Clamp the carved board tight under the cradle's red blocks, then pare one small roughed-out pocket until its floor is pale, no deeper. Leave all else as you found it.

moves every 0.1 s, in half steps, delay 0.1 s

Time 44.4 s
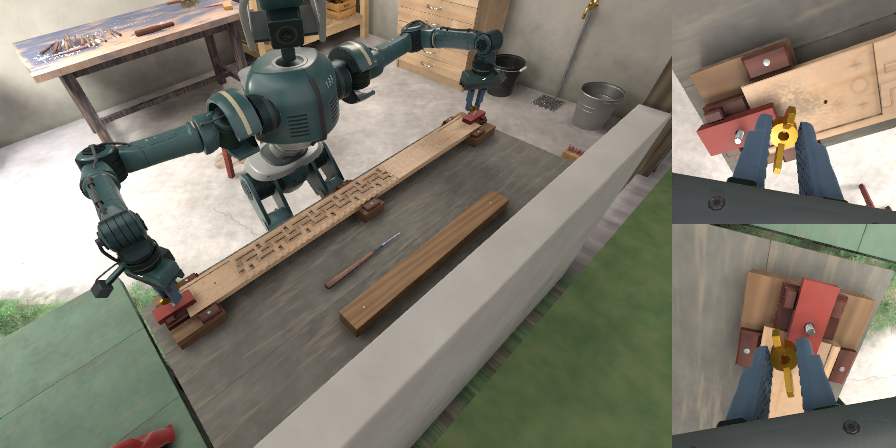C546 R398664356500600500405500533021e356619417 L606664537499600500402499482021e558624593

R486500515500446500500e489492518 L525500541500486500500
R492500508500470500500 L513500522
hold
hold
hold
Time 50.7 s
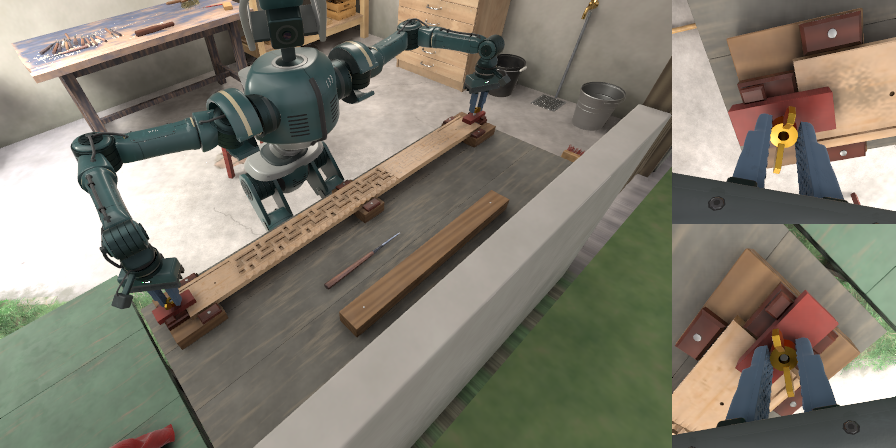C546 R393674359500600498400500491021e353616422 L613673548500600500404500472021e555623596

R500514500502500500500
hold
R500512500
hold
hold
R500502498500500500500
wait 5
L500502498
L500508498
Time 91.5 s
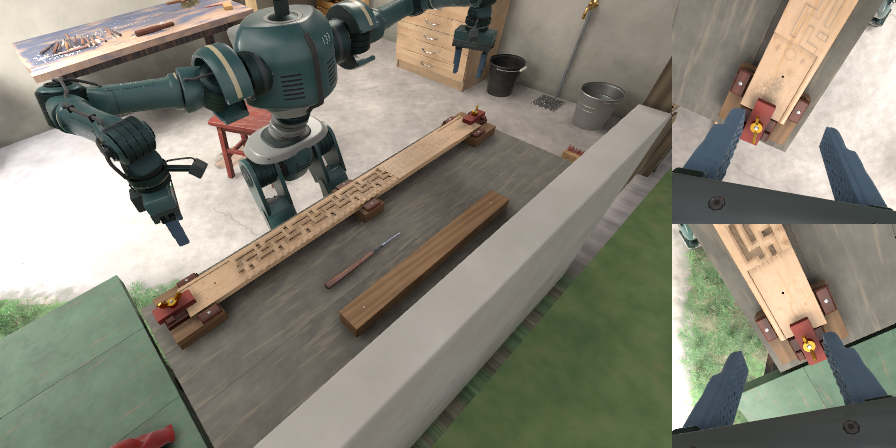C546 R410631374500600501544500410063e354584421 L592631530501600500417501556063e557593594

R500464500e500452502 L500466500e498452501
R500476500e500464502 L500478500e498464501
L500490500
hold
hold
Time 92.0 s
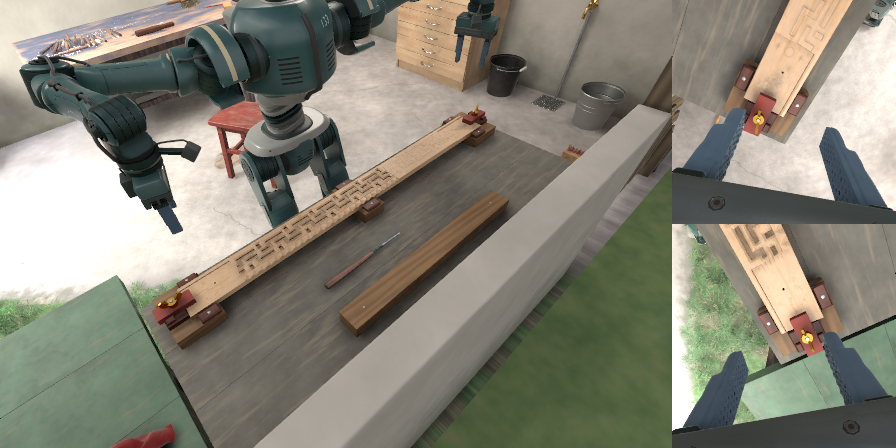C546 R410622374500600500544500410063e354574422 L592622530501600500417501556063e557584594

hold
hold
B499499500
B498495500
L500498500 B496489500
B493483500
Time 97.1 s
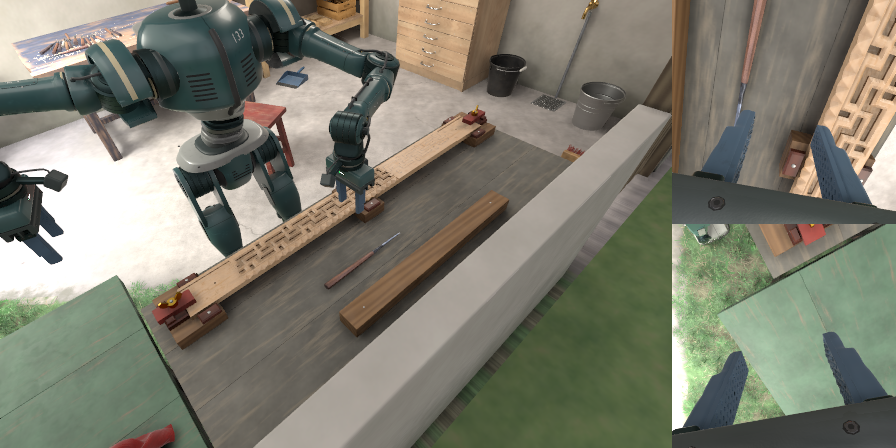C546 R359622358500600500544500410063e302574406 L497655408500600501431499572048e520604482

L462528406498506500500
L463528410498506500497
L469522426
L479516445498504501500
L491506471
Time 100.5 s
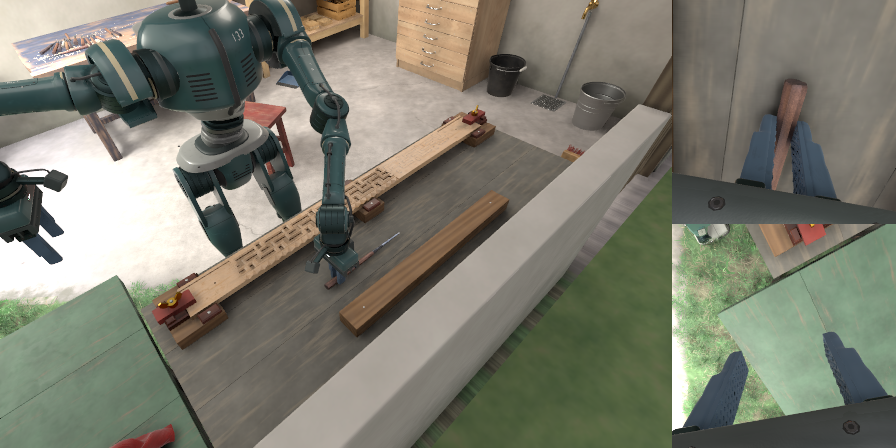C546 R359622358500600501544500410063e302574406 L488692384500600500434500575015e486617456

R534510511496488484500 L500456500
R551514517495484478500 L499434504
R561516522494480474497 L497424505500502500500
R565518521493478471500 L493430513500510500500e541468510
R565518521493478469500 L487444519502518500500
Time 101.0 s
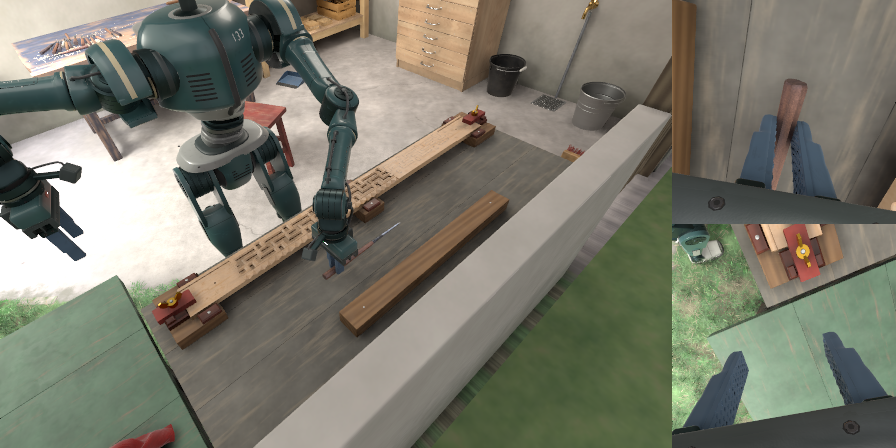C546 R369625361514599498553490416060e302574407 L488680384500600499435500576015e493613458

R567516521493478469500 L483458525502526500500
R564516523493478471500 L481466526502528500500
R566516523493478471500 L482468529500530500500
R566516525493478471500 L480470530500530500500
R566516525493478469500e502518492 L479470532502530500500
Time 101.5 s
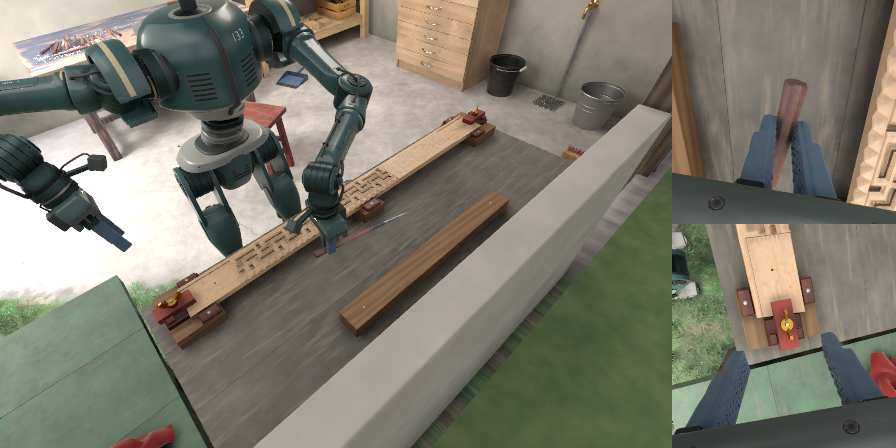C546 R386630367540592497564470430060e301575408 L484668390500600500453500588015e502608463

R564516525493478471497 L479470532502530500500
R564514523493478471500 L480470530500530500500
R564514525493478471500 L478470529500530500500
R562516524493478471500 L479474532502530500500
R561516526493478471500 L478476531502530500500
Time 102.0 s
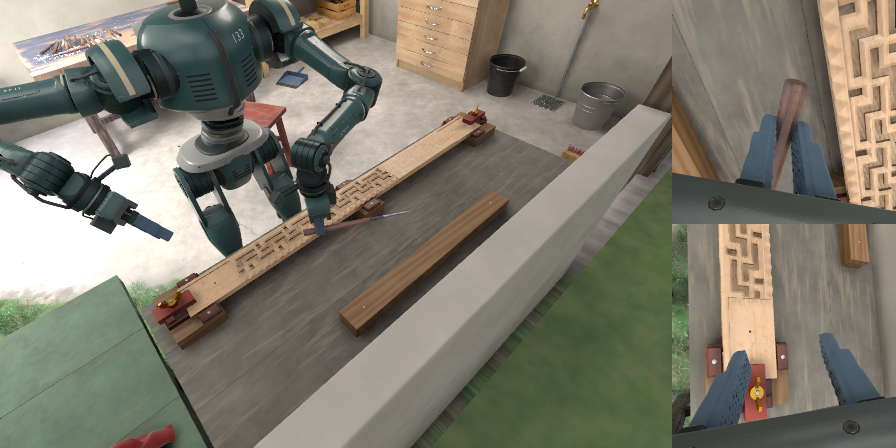C546 R404634373563578502566448446057e303579404 L478660398500600499479501598015e508606467

R563514527493478469500 L479478532502530500500e515486512
R563512527493478469500 L480480530500530500500e514484510
R562514524493478471497 L483484527500528500500
R560514526493478471500 L481488524502528500500
R561514528493478471500 L484490523502530500500
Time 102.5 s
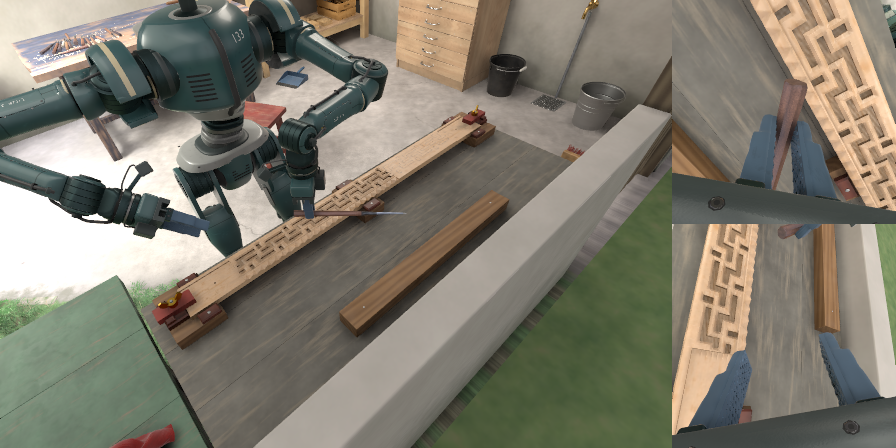C546 R420637380580559513559428463056e308586396 L472654406500600500506500600015e511603470

R561512528493478471500 L486490523500530500500
R559512527493478471500 L485492525500530500500
R560512526491478471500 L483492525500530500500
R560512526491478469500 L481494524500530500500
R559512527493478469497 L483494525502528500500
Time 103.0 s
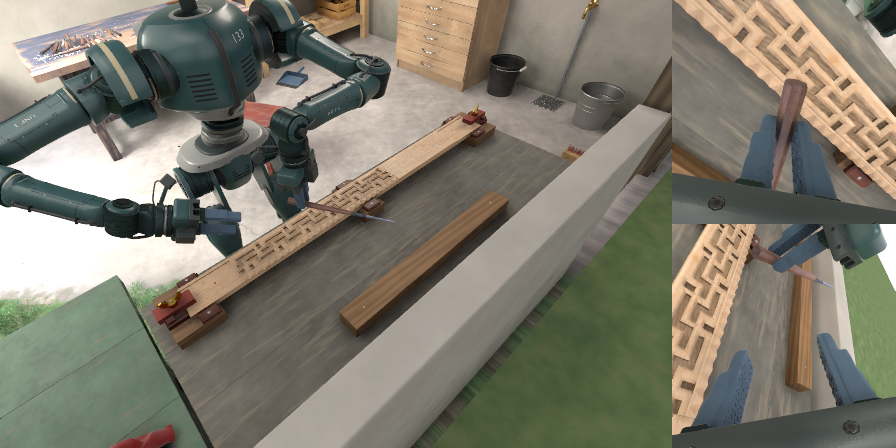C546 R436641387588538527544413479054e318597386 L468652413500600500534500594015e513603472

R557512529493478471500e549576486 L483494525502530500500
R557512527491478471500e550586496 L483494525500530500500
R557512527491478471500e555592504 L483494525500530500500
R557512529493478471500e561594511 L483494525500528502500
R555514528493478471500e565594521 L483494527502528500500
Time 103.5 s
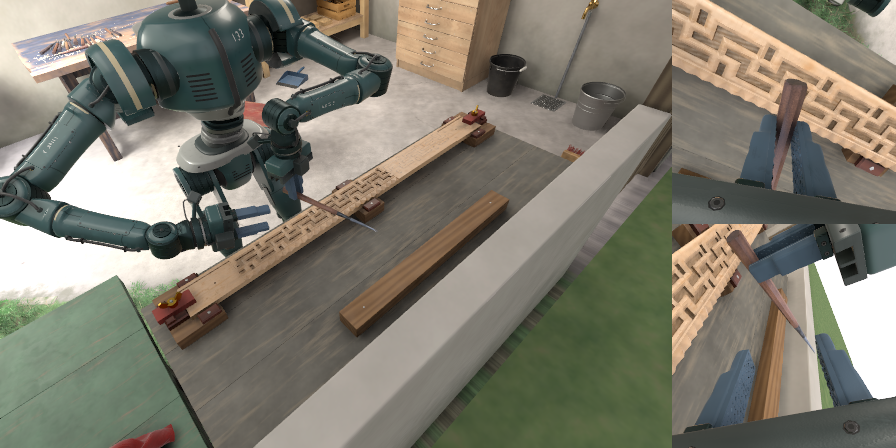C546 R452645394588517543522403492051e332617383 L463650419500600500558500581015e515602473

R553512526493478471500e570588526 L483494525500528500500
R544510522495482478500e563572527 L487496519500524500500
R533508517496488484500e548550523 L490496514500518500500
R516506508498494491500e526526513 L494498509
Re509508504
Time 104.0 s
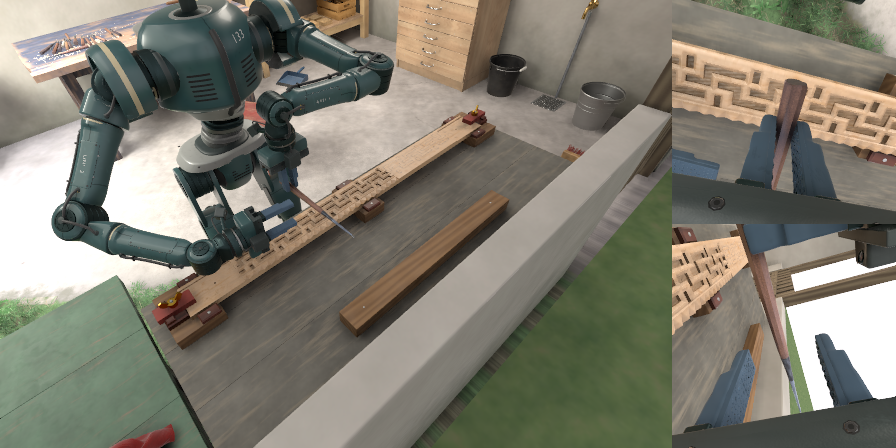C546 R464648400582501558501400500051e348638389 L460649425500600500575500566015e515601474

L500500500
hold
R505500503
R531504514
R560508526501500502500
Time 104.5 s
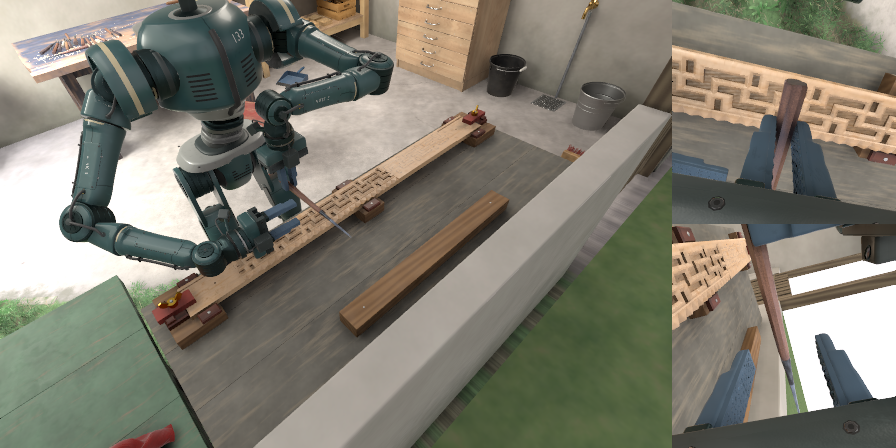C546 R465648400581500559500400500051e350639390 L459649425500600500576500565015e515601474

R569510530
R560508530
R546504528
R537500526
R521498516
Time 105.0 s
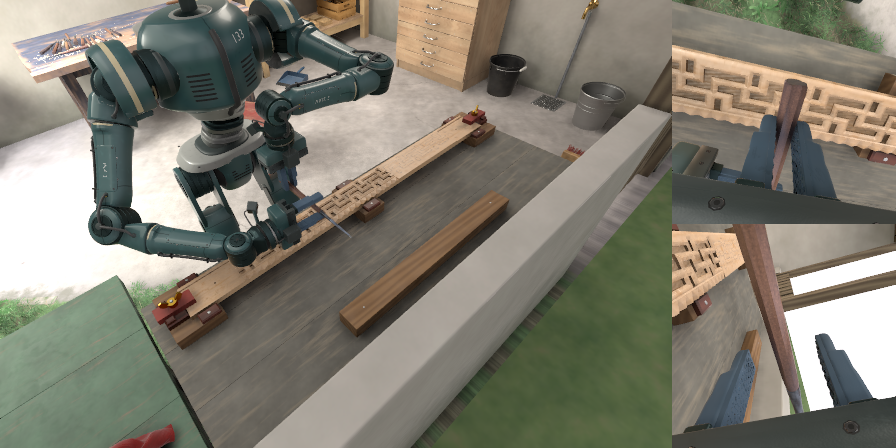C546 R481650408581500559501400499051e363643391 L459649425500600500576500566015e515601474

hold
hold
R498500500500500500460
R500500500500500500460
R500500500500500500460
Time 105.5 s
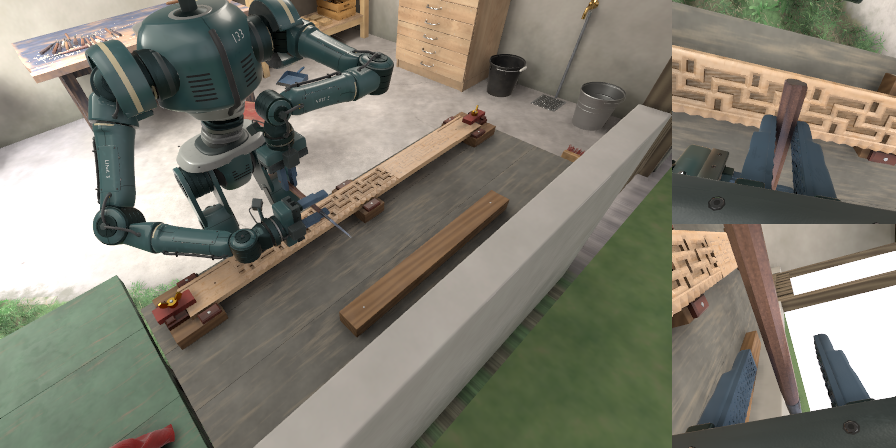C546 R483650409581500558501400499045e365644391 L459649425500600500576500566015e515601474

R500500500500500500460
hold
hold
hold
hold
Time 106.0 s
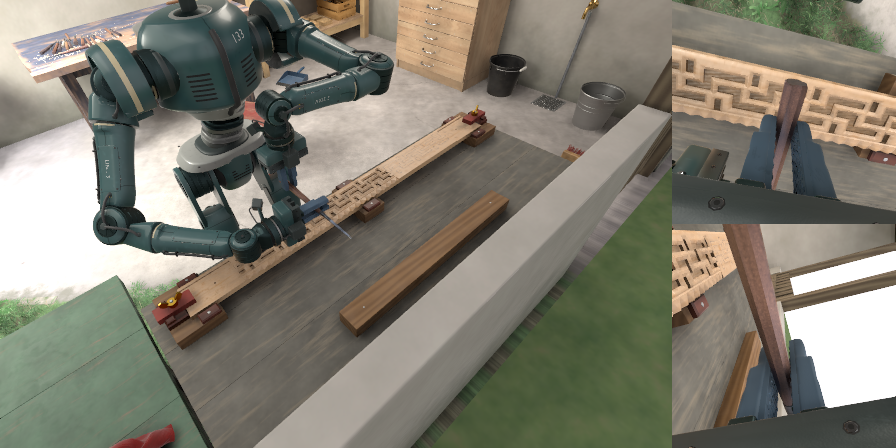C546 R483650409581500558501400499011e365644391 L459649425500600500575500566015e515601474

hold
hold
L500500500500502500536
hold
hold
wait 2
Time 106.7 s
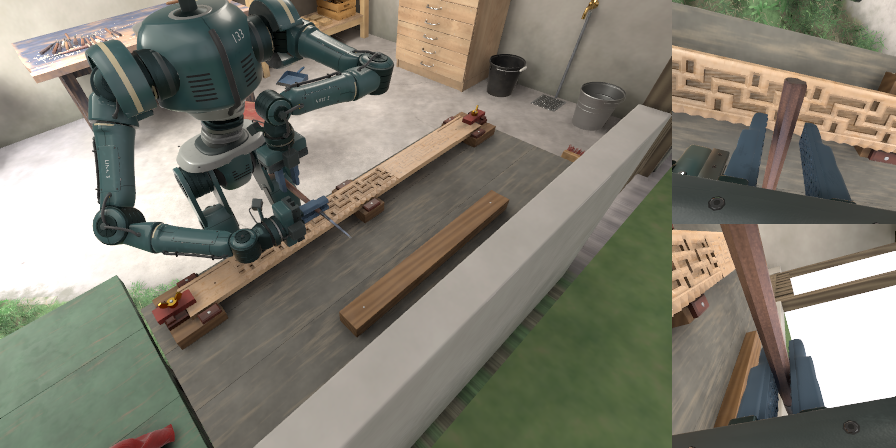C546 R483650409581500558501400499011e365644391 L459649425500600500576500565033e515601474

hold
hold
hold
L507482506500498502500
L520450518501494502500
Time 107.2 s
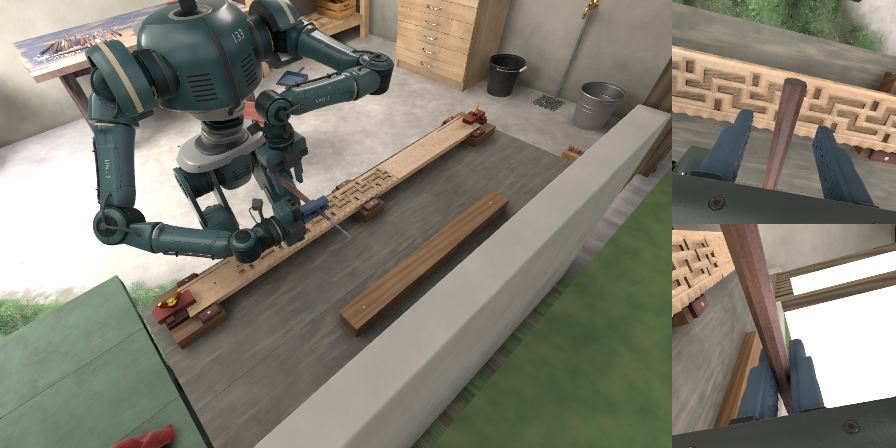C546 R483650409581500558501400499011e365644391 L459649425500600500576500565051e515601474

L542446536501488502500
L564472556501482504500
L580498568500478506500e552498602
L583506573502476507500
R497500503503500503500 L567508554502478507500
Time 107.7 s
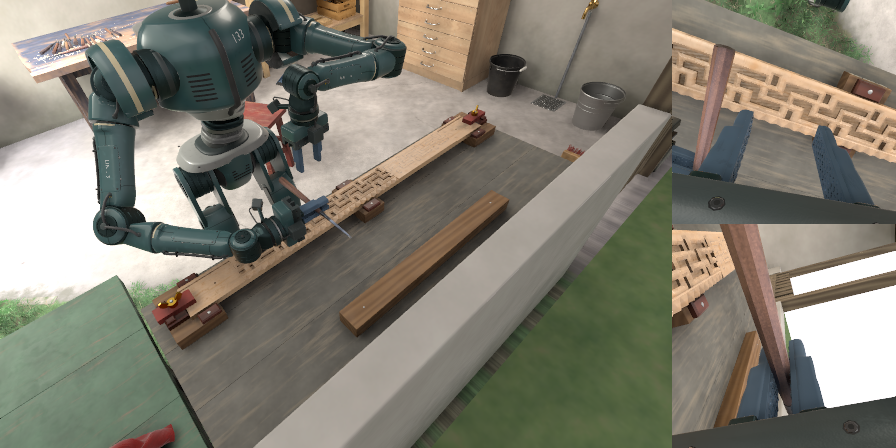C546 R483650409581500558501400499011e365644391 L474641438496600500566503575051e525598490

R491500510508500508500 L537510518502480507500
R485500517515500512500e482490491 L516516487502476507500
R480500522519500515500 L510522476502470507500
R477498525520500518500 L513524472502468507500
R478498529522500520500 L513524472502466509500
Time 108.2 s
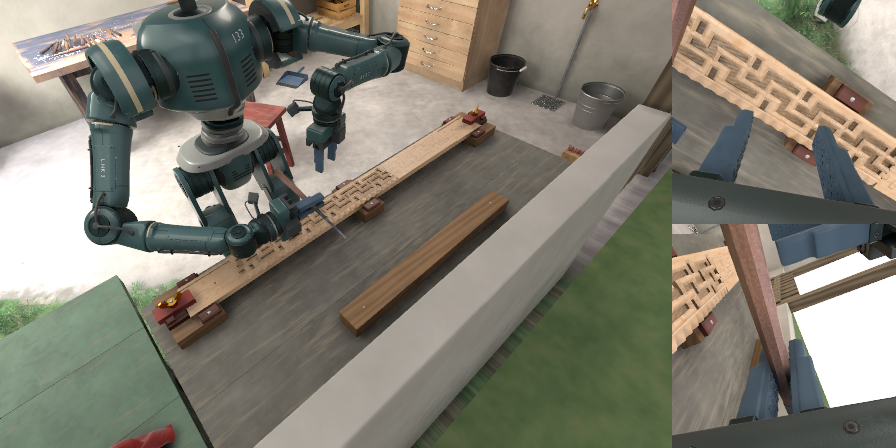C546 R479650413581501558510401487011e362642390 L483645440489599500546505589051e529600502

R477498527522500520500 L513524472502466509500
R477498527522498520500 L513524472502466509500
R477498527522498520500 L514524470502466509500
R479498528522500518500 L516524471500466508500
R479496528522500518500 L513524472500466508500
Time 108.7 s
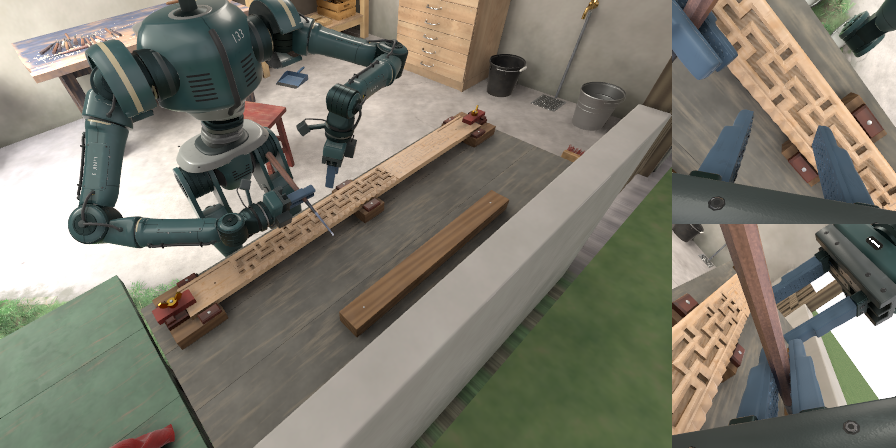C546 R473649421581504559528409468011e356639388 L486651432481598497516506599051e528605501

R476498529522500520500 L511522472502466509500
R477496527522500520500 L505522472502468509500
R477498527522500518500e481496501 L501522473502466509500
R478498529522498518500e483496502 L489520472502466509500
R476498529522498520500 L477520469502466509500
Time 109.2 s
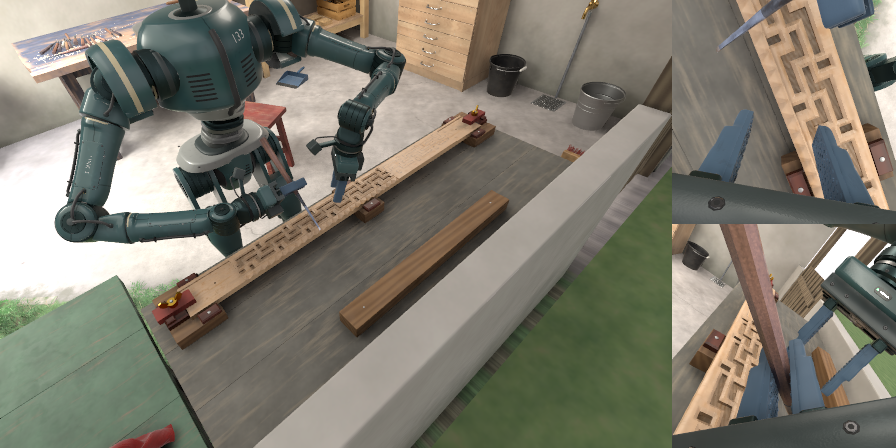C546 R468649427580506560541422452011e350636387 L488657426475597493488504599051e526609500

R477498527522500520500 L467518469500466508500
R477498527522500520500 L458518471500466508500e488516481
R479498526520500518500 L459514475500470508500e490510481
R485498519515500512500 L466512479500476506500
R491498512509500506500 L481508487501486504500
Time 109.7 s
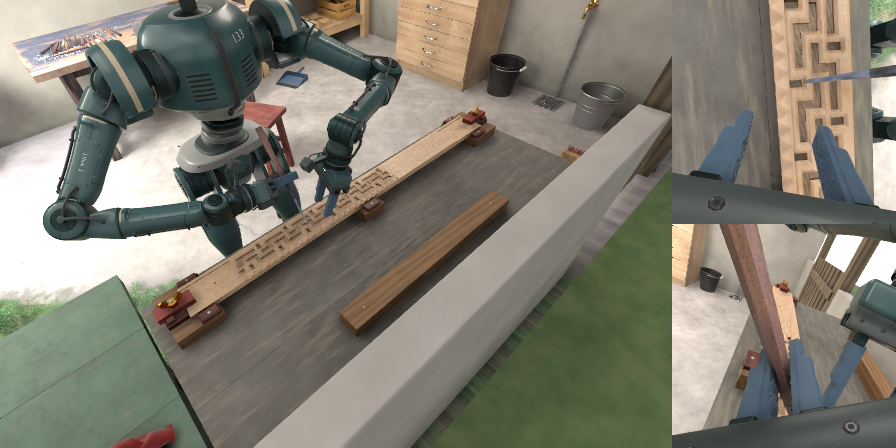C546 R462648435579507561553442438011e347633386 L480662418470594486458501591051e523613495

hold
R500500502501500502500 L498500500
L500500500500500500500
R500500498
hold
R500502498
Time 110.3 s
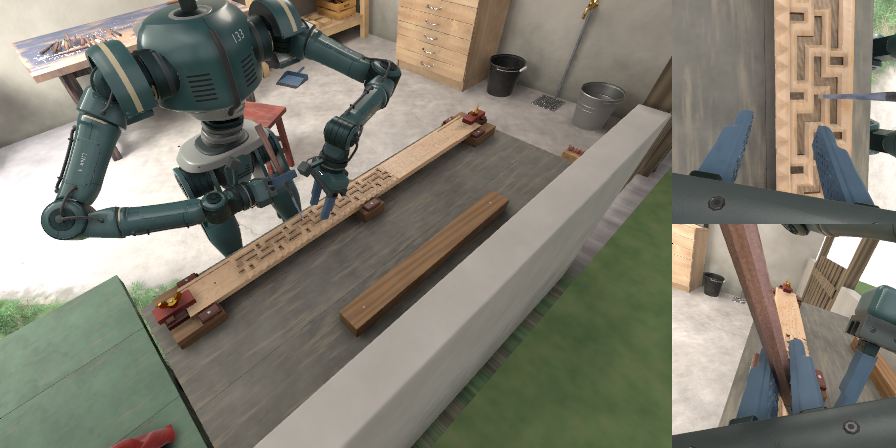C546 R461648436579508561555447436011e346632386 L477663416469594484453499588051e522614494

R503506497
R506508491
R509512488
R509514488
R509516488500500498500e504520516
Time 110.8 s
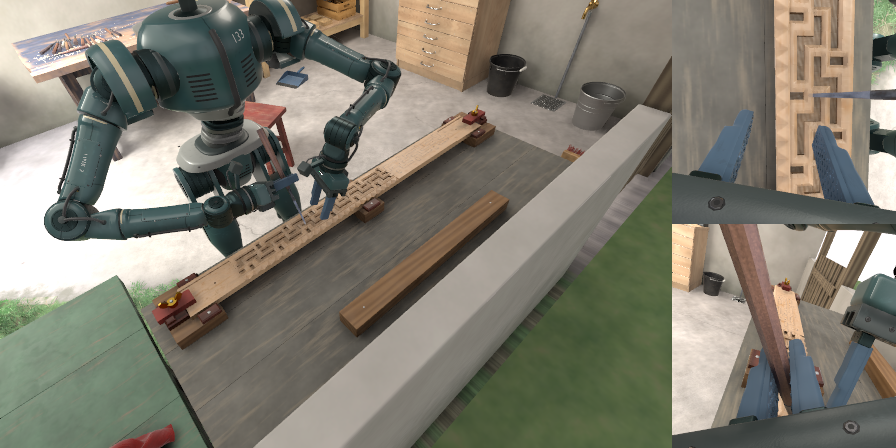C546 R462650434579508561555447436011e347633386 L477663416469594484453500588051e522614494

R506514491e502520515
R505512495e504514509
R503510497e503506503
R503508497e503504503
R500506498e501502502
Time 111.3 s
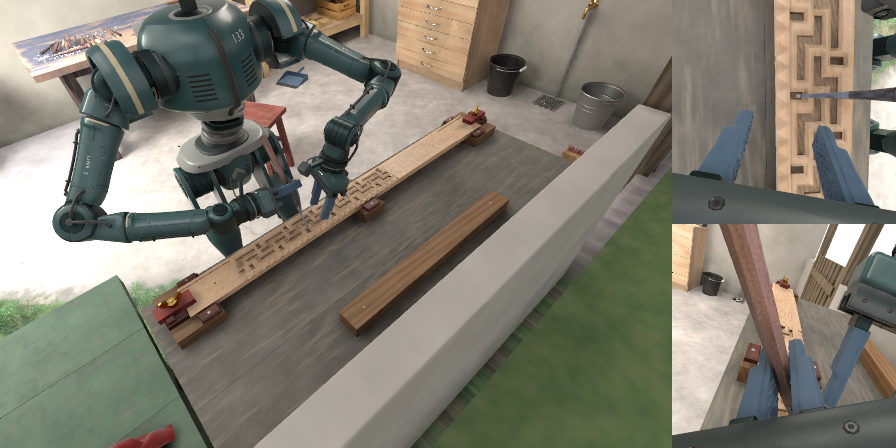C546 R464654432579507561555446436011e348637389 L477663416469594484453499588051e522614494

R500506500e501502502
Re501502502
R500502500
hold
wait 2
L500492515491500504500
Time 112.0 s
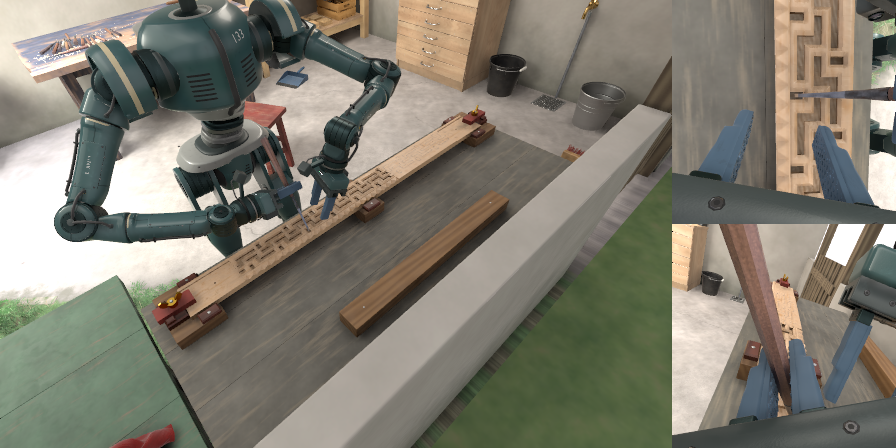C546 R464655432579507561555446436011e348638389 L477663416469594484453500588051e522614494

L502482532483502510500
L505474547475502516500
L505468553468504519500
L504466557466504520500
L504466557466504520500
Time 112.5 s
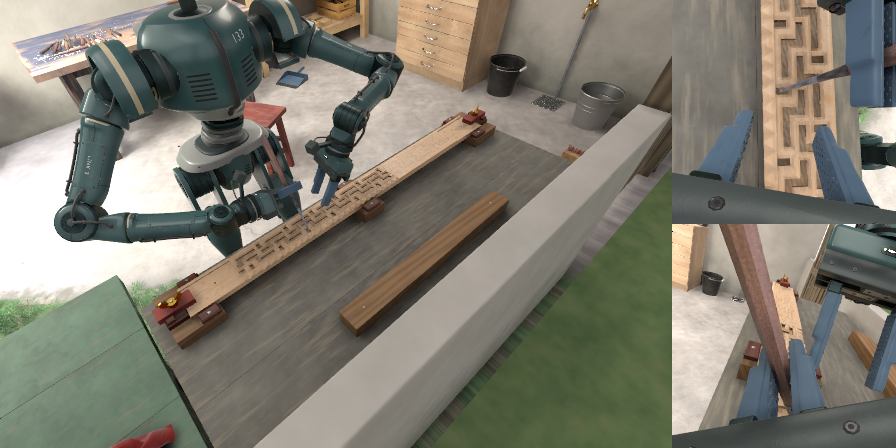C546 R464655432579507561555446436011e348638389 L478658425460586469454510588051e526615512

L500466556466504520500
L495464552466504520500
L487462544468504521500
L477462533468504521500
L465462524466504520500
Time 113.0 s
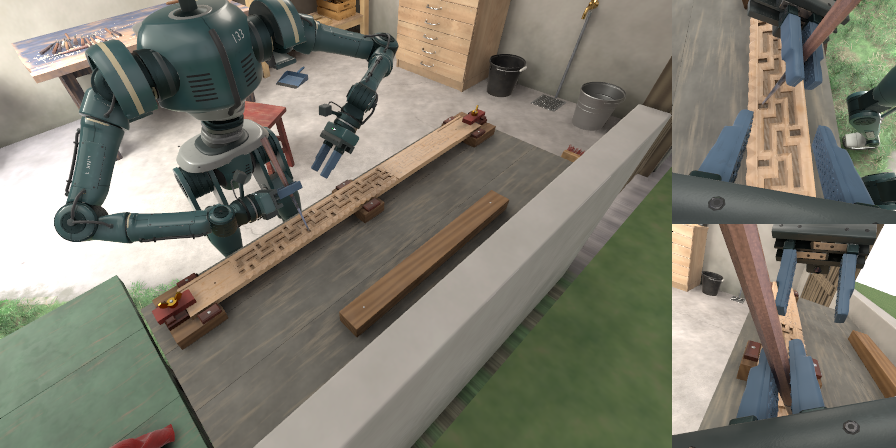C546 R464655432579507561555446436011e348638389 L478649438447567448454528584051e525612541

L456462518466504520500
L451462512466504520500
L448462511466504520500
L444460510466504520500
L446462511466504520500
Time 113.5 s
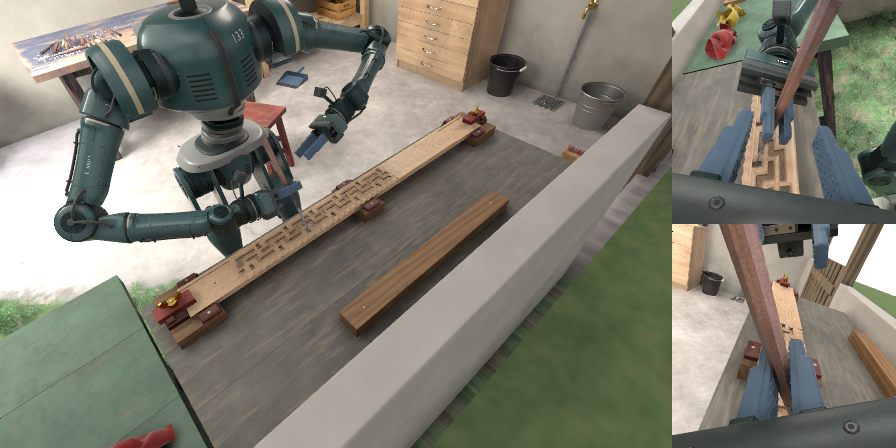C546 R464655432579507561555446436011e348638389 L466638444434535433450545574051e521612553

L457468508471504515500
L469476507481504512500
L485486502490502506500
L496496501
hold
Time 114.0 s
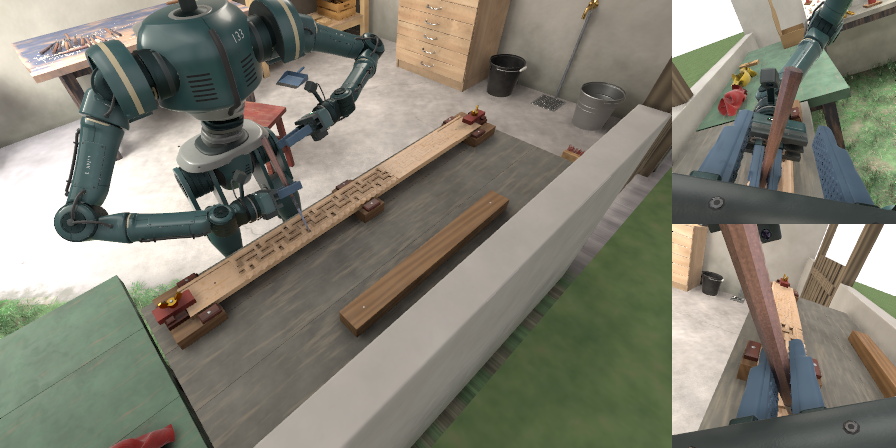C546 R464655432579507561555446436011e348638389 L456631446429512430445553565051e516619556

hold
L476506479
L453510457498500500500e514534437
L449508450e517530426
L457508458e517518432
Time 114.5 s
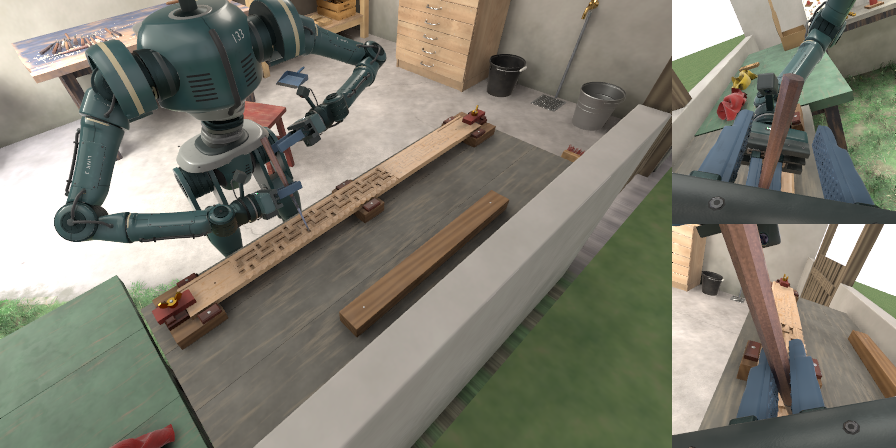C546 R464655432579507561555446436011e348638389 L450632440429511430445554564051e517623549

L467506469
L477504478
L488502489
L495500497
L500500500
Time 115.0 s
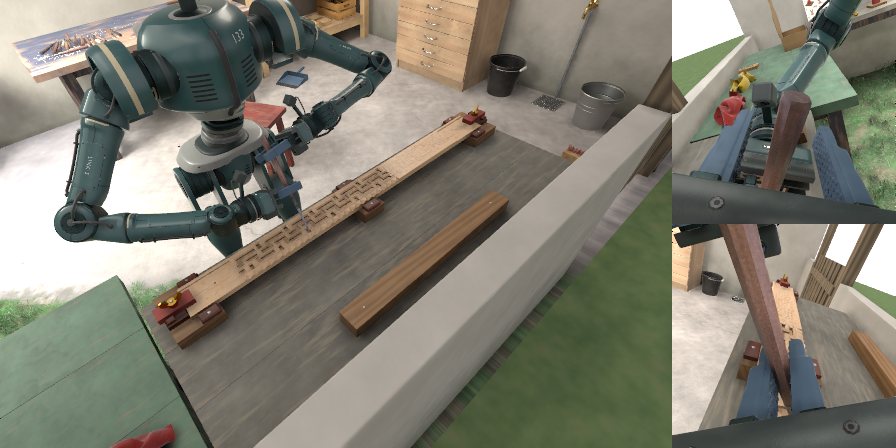C546 R464655432579507561555446436011e348638389 L443633433430511430445554564051e521625536

L500500500500500500460
L502500500500500500460
L500500500500500500460
L500500500500500500461
hold
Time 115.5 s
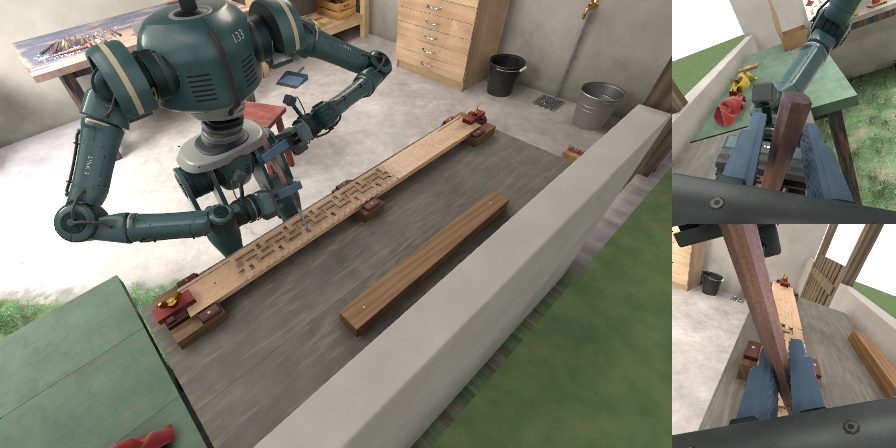C546 R464655432579507561555446436011e348638389 L443633433429511430445554564026e521625536

hold
hold
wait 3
L500502500
R500502500 L500504500
hold
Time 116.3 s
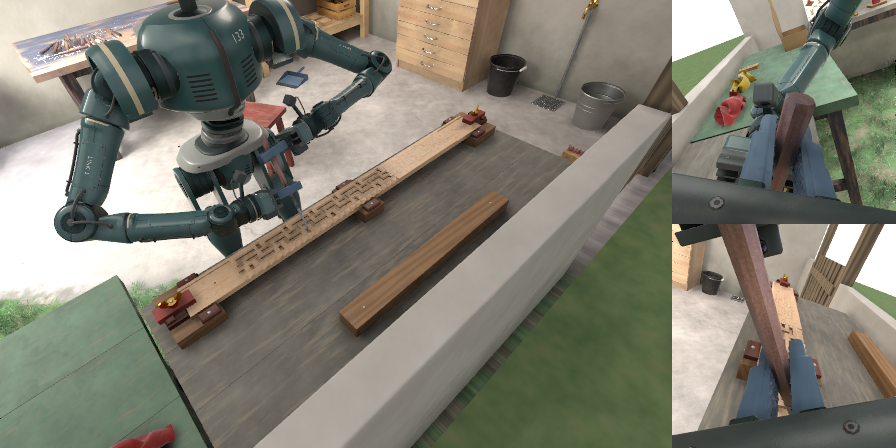C546 R464655432579507561555446436011e348638389 L443633433429511430445554564015e521625536

R502502500 L500504500
R502502500 L500504500
R500502500 L500504500
R500502500 L498504500
R500502500 L500504500
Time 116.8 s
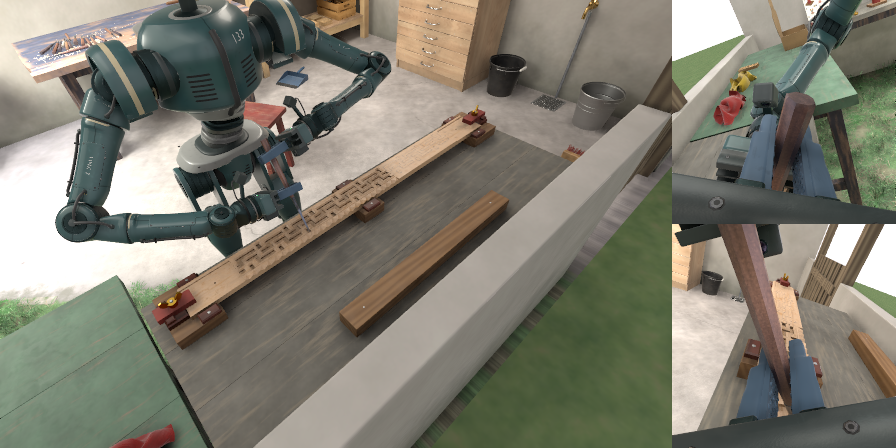C546 R464656432579507561555446436011e348638390 L443634433429511430445554564014e520626536

R500502500 L500504500
R500502500 L500504500
R500500500 L500500500
hold
hold
